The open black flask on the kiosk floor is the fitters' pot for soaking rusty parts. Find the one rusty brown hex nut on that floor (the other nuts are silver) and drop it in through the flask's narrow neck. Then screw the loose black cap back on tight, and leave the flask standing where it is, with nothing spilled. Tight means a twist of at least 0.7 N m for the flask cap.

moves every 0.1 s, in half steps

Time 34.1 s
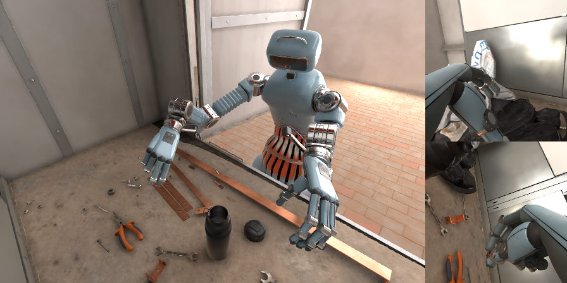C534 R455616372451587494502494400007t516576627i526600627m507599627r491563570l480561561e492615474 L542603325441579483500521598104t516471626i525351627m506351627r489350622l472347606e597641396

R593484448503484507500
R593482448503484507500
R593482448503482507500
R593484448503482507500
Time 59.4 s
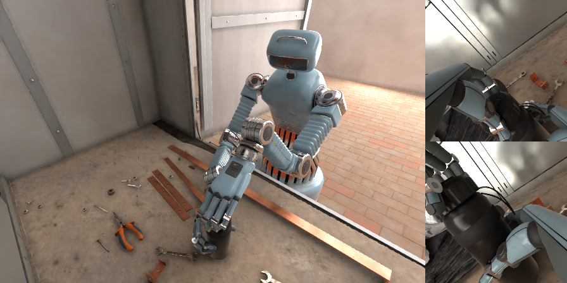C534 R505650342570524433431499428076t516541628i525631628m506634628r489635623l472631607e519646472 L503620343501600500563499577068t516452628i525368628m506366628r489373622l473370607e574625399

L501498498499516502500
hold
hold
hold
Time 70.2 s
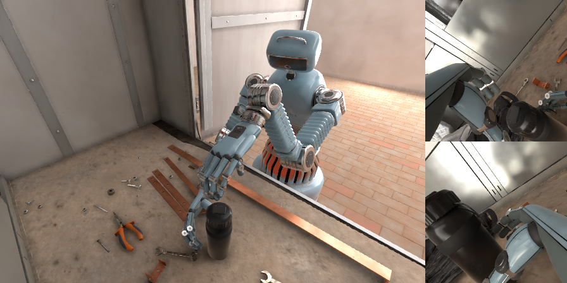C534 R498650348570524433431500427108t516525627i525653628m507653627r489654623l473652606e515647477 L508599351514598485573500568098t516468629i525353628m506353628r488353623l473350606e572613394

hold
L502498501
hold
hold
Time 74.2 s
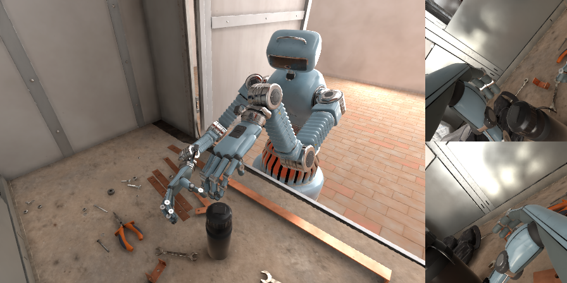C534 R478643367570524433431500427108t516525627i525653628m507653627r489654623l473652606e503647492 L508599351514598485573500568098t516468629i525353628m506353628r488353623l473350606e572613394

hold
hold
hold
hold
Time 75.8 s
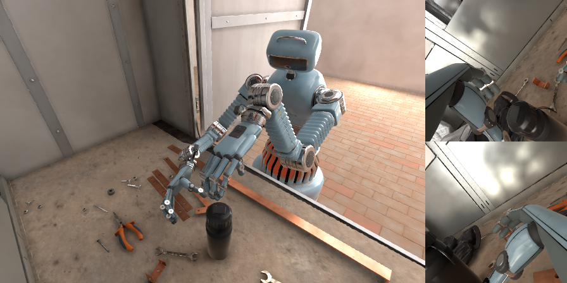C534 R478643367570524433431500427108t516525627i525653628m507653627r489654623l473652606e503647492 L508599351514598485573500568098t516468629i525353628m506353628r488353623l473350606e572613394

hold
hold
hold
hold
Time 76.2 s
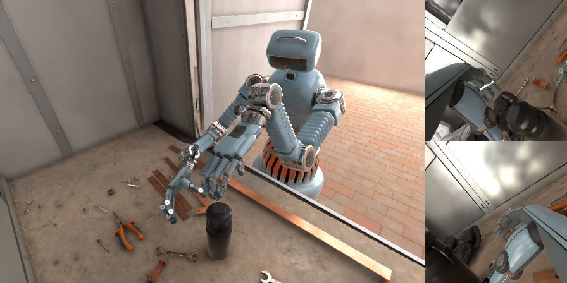C534 R478643367570524433431500427108t516525627i525653628m507653627r489654623l473652606e503647492 L508599351514598485573500568098t516468629i525353628m506353628r488353623l473350606e572613394

hold
hold
hold
hold
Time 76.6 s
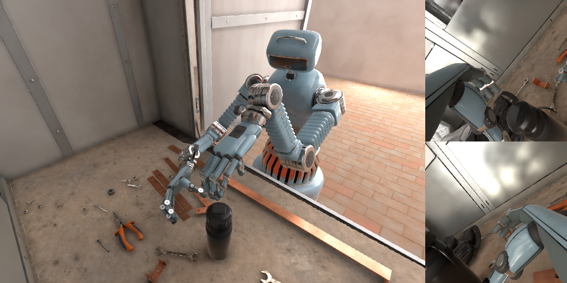C534 R478643367570524433431500427108t516525627i525653628m507653627r489654623l473652606e503647492 L508599351514598485573500568098t516468629i525353628m506353628r488353623l473350606e572613394

hold
hold
hold
hold
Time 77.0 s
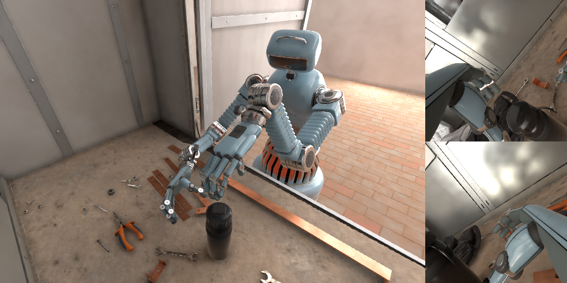C534 R478643367570524433431500427108t516525627i525653628m507653627r489654623l473652606e503647492 L508599351514598485573500568098t516468629i525353628m506353628r488353623l473350606e572613394

hold
hold
hold
hold
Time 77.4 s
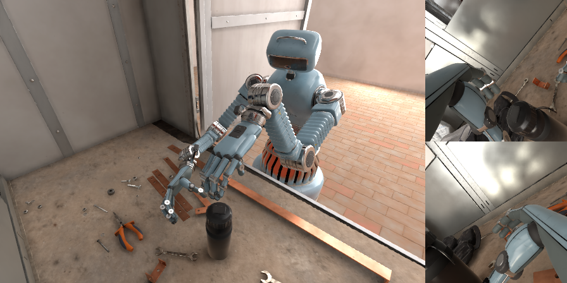C534 R478643367570524433431500427108t516525627i525653628m507653627r489654623l473652606e503647492 L508599351514598485573500568098t516468629i525353628m506353628r488353623l473350606e572613394

hold
hold
hold
hold
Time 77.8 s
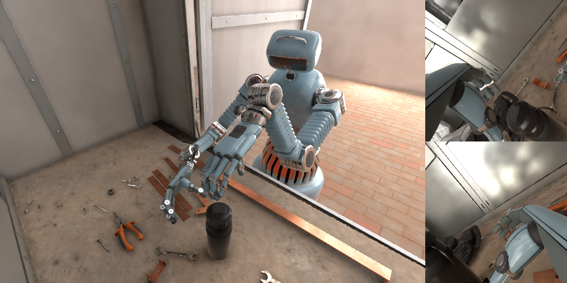C534 R478643367570524433431500427108t516525627i525653628m507653627r489654623l473652606e503647492 L508599351514598485573500568098t516468629i525353628m506353628r488353623l473350606e572613394

hold
hold
hold
hold
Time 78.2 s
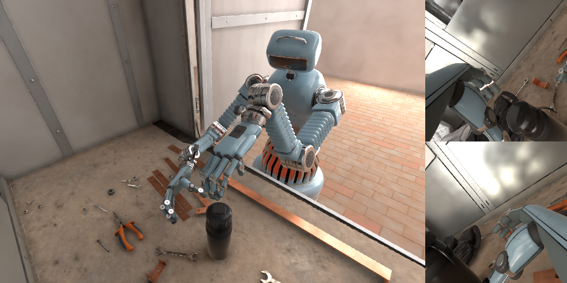C534 R478643367570524433431500427108t516525627i525653628m507653627r489654623l473652606e503647492 L508599351514598485573500568098t516468629i525353628m506353628r488353623l473350606e572613394

hold
hold
hold
hold
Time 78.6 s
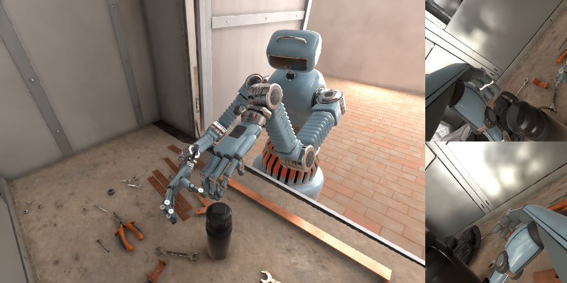C534 R478643367570524433431500427108t516525627i525653628m507653627r489654623l473652606e503647492 L508599351514598485573500568098t516468629i525353628m506353628r488353623l473350606e572613394

hold
hold
hold
hold
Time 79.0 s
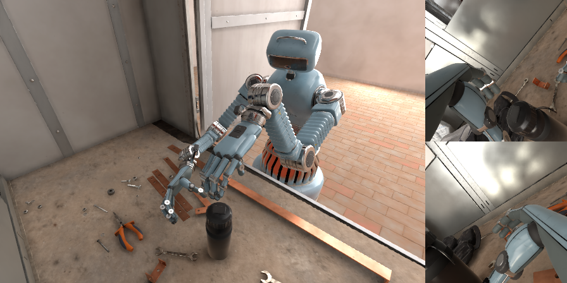C534 R478643367570524433431500427108t516525627i525653628m507653627r489654623l473652606e503647492 L508599351514598485573500568098t516468629i525353628m506353628r488353623l473350606e572613394

hold
hold
hold
hold
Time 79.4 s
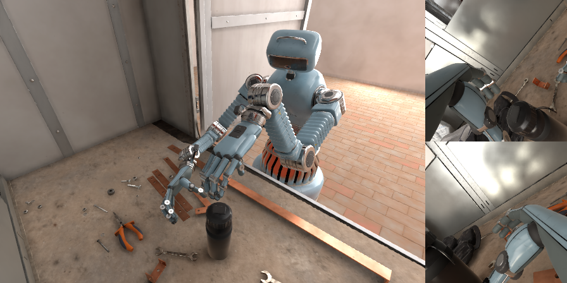C534 R478643367570524433431500427108t516525627i525653628m507653627r489654623l473652606e503647492 L508599351514598485573500568098t516468629i525353628m506353628r488353623l473350606e572613394

hold
hold
hold
hold
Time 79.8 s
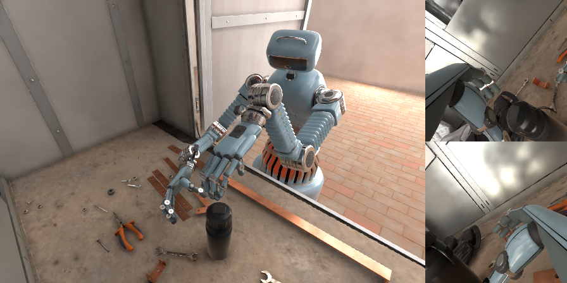C534 R478643367570524433431500427108t516525627i525653628m507653627r489654623l473652606e503647492 L508599351514598485573500568098t516468629i525353628m506353628r488353623l473350606e572613394

hold
hold
hold
hold
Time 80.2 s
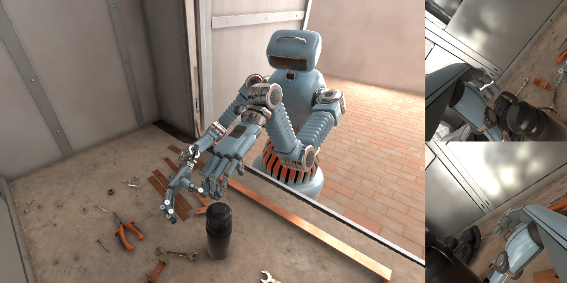C534 R478643367570524433431500427108t516525627i525653628m507653627r489654623l473652606e503647492 L508599351514598485573500568098t516468629i525353628m506353628r488353623l473350606e572613394

hold
hold
hold
hold
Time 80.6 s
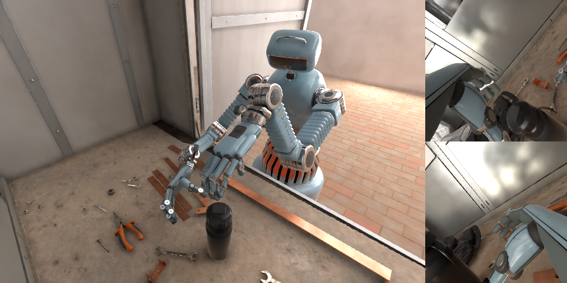C534 R478643367570524433431500427108t516525627i525653628m507653627r489654623l473652606e503647492 L508599351514598485573500568098t516468629i525353628m506353628r488353623l473350606e572613394

hold
hold
hold
hold
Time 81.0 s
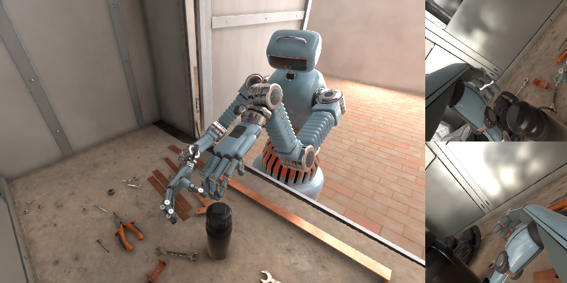C534 R478643367570524433431500427108t516525627i525653628m507653627r489654623l473652606e503647492 L508599351514598485573500568098t516468629i525353628m506353628r488353623l473350606e572613394

hold
hold
hold
hold
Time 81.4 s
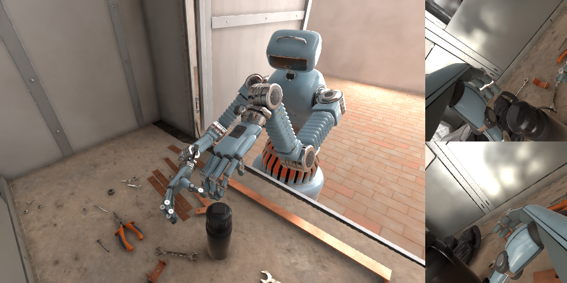C534 R478643367570524433431500427108t516525627i525653628m507653627r489654623l473652606e503647492 L508599351514598485573500568098t516468629i525353628m506353628r488353623l473350606e572613394

hold
hold
hold
hold
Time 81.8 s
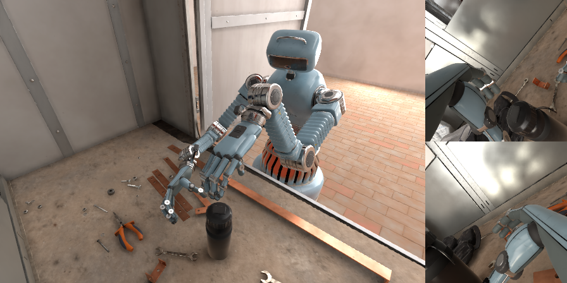C534 R478643367570524433431500427108t516525627i525653628m507653627r489654623l473652606e503647492 L508599351514598485573500568098t516468629i525353628m506353628r488353623l473350606e572613394

hold
hold
hold
hold
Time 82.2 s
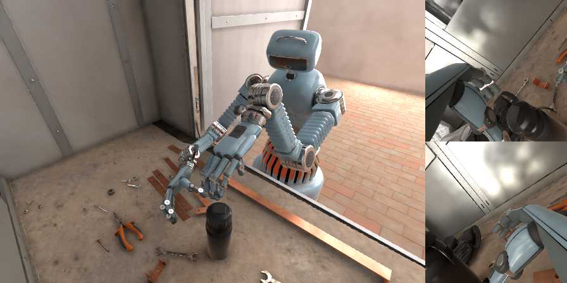C534 R478643367570524433431500427108t516525627i525653628m507653627r489654623l473652606e503647492 L508599351514598485573500568098t516468629i525353628m506353628r488353623l473350606e572613394

done
